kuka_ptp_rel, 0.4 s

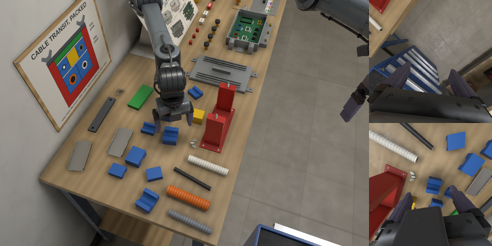R joints -8 0 -1 99 7 -92 -6, 388 -254 116, 0 0 -100, 0 -100 0, 94. L joints 37 -7 8 72 -32 -111 28, 611 197 312, 0 0 -100, 0 100 0, 94. Torso joints 782. Base. Camera 926 -366 894, -56 15 -81, 27 96 0

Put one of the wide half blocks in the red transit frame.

R: PTP_REL {A1 0.03, A2 -0.03, A3 0.08, A4 -0.08, A5 -0.23, A6 0.09, A7 0.15}
L: PTP_REL {A1 0.07, A2 0.03, A3 0.06, A4 -0.17, A5 -0.22, A6 0.12, A7 0.18}
SET_torso({t1 -31.2})
